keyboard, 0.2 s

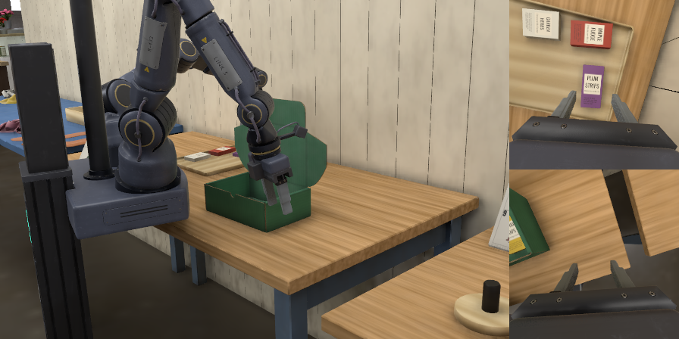R 38 404 1169, 19 98 9, 43 0 -90, 60. L -38 436 2090, -15 98 14, 68 0 73, 66. Base. Camera 531, -1 27 96, 100 4 0

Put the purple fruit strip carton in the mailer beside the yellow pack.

L> a5 f22 w1
